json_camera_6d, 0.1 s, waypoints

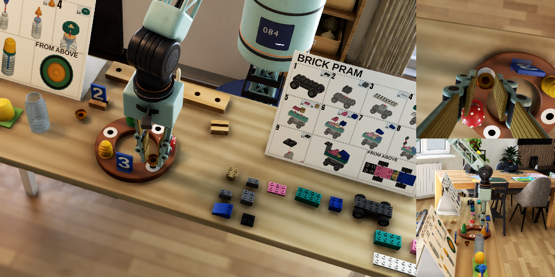R -140 41 1332, -8 64 76, -96 -26 12, 31. Camera 1123, 10 -64 -76
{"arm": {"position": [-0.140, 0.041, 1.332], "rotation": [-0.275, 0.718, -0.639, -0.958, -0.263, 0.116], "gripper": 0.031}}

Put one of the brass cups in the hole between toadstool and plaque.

{"arm": {"position": [-0.139, 0.042, 1.333], "rotation": [-0.269, 0.716, -0.644, -0.958, -0.266, 0.103], "gripper": 0.026}}
